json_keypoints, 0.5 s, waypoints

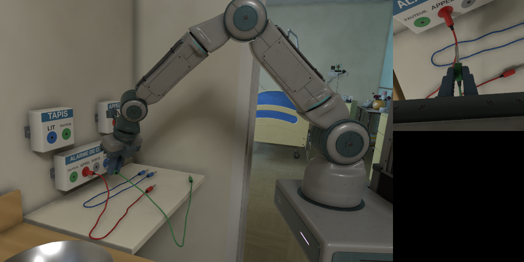R 667 -108 108, 32 -27 -91, -63 -78 0, 13. Base. Camera 436 711 408, -2 -98 -20, -100 1 5
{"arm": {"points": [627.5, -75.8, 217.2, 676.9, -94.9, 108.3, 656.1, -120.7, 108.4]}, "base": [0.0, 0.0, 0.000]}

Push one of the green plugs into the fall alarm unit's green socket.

{"arm": {"points": [674.6, -77.2, 189.1, 724.8, -87.0, 80.1, 717.4, -105.7, 80.2]}, "base": [0.1, 0.0, 0.000]}
